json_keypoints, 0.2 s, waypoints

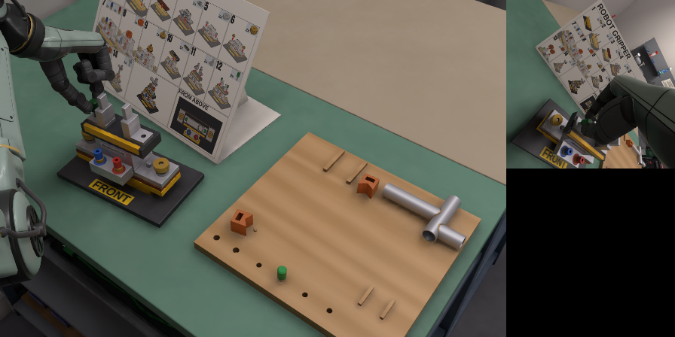R 646 274 170, -5 -26 -96, 99 -17 0, 1, tips 20 41 148, 22 68 150, 8 54 77, -14 52 68. Base. Camera 15 -265 819, 64 25 -73, 36 -93 -1
{"arm": {"points": [651.2, 305.1, 285.9, 635.1, 275.8, 170.2, 656.1, 272.1, 170.1], "thumb": [19.9, 40.7, 148.1], "index": [21.6, 68.3, 150.4], "middle": [8.1, 54.0, 77.0], "ring": [-13.5, 51.7, 68.2]}, "base": [0.0, 0.0, 0.000]}

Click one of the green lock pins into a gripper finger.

{"arm": {"points": [650.8, 305.0, 276.1, 635.0, 275.6, 160.4, 655.2, 272.1, 160.3], "thumb": [23.1, 60.3, 141.7], "index": [24.8, 48.9, 143.1], "middle": [8.1, 53.6, 76.2], "ring": [-13.5, 51.7, 67.1]}, "base": [0.0, 0.0, -0.001]}
